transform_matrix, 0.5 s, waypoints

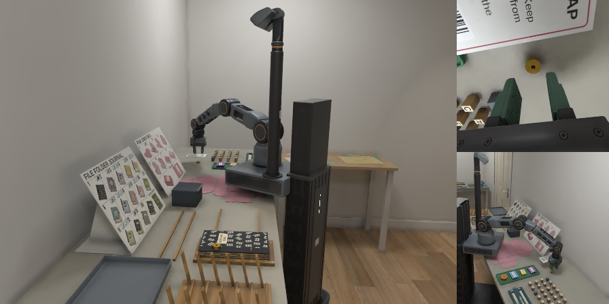R 650 -170 64, 0 0 -100, 86 51 0, 36. Base. Camera -780 1521 581, 56 -80 -22, -81 -58 1
matrix: -0.514 0.858 -0.004 0.650 0.858 0.514 -0.001 -0.170 0.001 -0.004 -1.000 0.064; gripper: 0.036
base: 0.000 0.000 0.000

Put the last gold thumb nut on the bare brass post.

matrix: -0.514 0.858 -0.003 0.649 0.858 0.514 -0.002 -0.164 0.000 -0.003 -1.000 0.016
